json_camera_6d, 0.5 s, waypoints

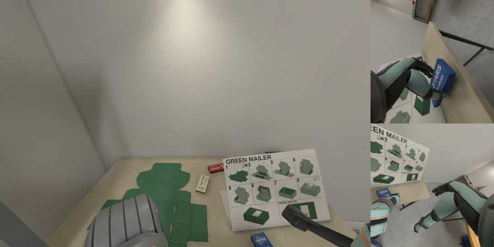R 263 223 190, 9 91 40, 88 -27 40, 81, tips 13 -10 103, 18 89 104, 3 90 105. L 287 440 408, 4 62 79, -98 18 -9, 48, tips 12 -8 105, 17 -70 105, 3 -67 105. Base. Head 62 21. Camera 645, -9 -91 -40
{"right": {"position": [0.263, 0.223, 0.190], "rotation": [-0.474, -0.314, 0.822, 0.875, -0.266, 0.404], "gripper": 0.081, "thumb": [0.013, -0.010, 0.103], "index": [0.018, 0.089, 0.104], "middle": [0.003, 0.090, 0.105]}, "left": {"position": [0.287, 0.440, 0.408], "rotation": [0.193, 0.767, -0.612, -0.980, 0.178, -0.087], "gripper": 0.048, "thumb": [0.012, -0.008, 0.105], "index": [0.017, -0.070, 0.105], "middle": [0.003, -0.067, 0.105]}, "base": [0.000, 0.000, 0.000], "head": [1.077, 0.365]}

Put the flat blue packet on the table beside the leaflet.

{"right": {"position": [0.262, 0.223, 0.190], "rotation": [-0.474, -0.313, 0.823, 0.876, -0.265, 0.404], "gripper": 0.081, "thumb": [0.013, -0.010, 0.103], "index": [0.018, 0.089, 0.104], "middle": [0.003, 0.090, 0.105]}, "left": {"position": [0.306, 0.468, 0.425], "rotation": [0.170, 0.768, -0.617, -0.985, 0.141, -0.095], "gripper": 0.033, "thumb": [0.014, -0.019, 0.104], "index": [0.018, -0.062, 0.104], "middle": [0.004, -0.064, 0.104]}, "base": [0.000, 0.000, 0.000], "head": [1.077, 0.365]}
